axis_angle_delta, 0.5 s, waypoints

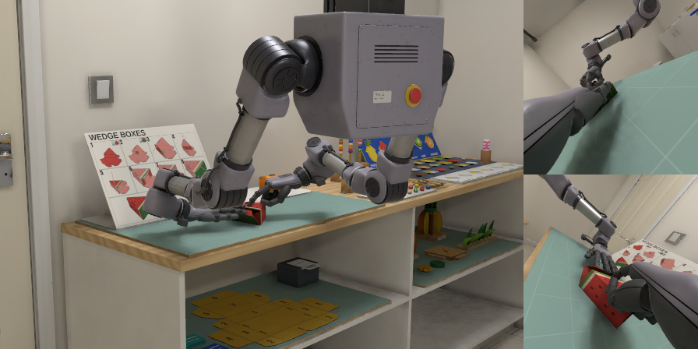R 549 -100 836, 15 39 -91, 31 85 41, 0, tips 32 78 95, 26 109 121, 5 41 64, -11 37 59, -27 36 54. L 543 69 785, 8 -50 -86, 3 87 -50, 31, tips 56 -104 74, 30 -143 98, 5 -157 98, -20 -147 94, -44 -122 85. Base. Camera -1164 1035 1297, 83 -54 -17, -55 -84 0

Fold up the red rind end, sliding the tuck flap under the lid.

right position: -0.4 -0.3 -1.1; rotation: -0.85 0.35 -0.40 2.6; thumb: 0.0 0.0 0.0; index: -0.2 -2.2 0.5; middle: 0.0 -0.1 0.1; ring: 0.0 0.0 0.0; little: 0.0 0.0 0.0
left position: -0.2 -0.1 -0.5; rotation: 0.76 0.65 0.04 1.6; gripper: 2.6; thumb: 0.0 0.0 0.0; index: 0.0 0.1 0.1; middle: 0.0 0.9 0.9; ring: 0.0 0.3 0.4; little: 0.0 0.1 0.1
base: 0.0 0.0 0.0
